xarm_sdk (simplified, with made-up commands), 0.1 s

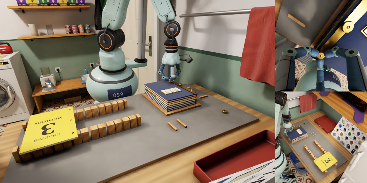R 226 221 73, 0 0 -100, 10 -99 0, 15, tips 0 -15 132, 12 10 131, -15 5 132. Base. Camera 884 -243 363, -84 36 -40, 41 91 -4
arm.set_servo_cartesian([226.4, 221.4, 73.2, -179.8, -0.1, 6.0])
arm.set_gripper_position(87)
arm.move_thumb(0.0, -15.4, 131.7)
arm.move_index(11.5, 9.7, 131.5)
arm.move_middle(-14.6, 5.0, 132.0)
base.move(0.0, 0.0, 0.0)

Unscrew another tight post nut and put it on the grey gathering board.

arm.set_servo_cartesian([227.1, 222.3, 73.2, -179.8, -0.1, 11.0])
arm.set_gripper_position(2)
arm.move_thumb(0.0, -0.8, 120.9)
arm.move_index(-6.0, -5.8, 113.4)
arm.move_middle(9.8, -3.2, 111.0)
base.move(0.1, 0.0, 0.0)
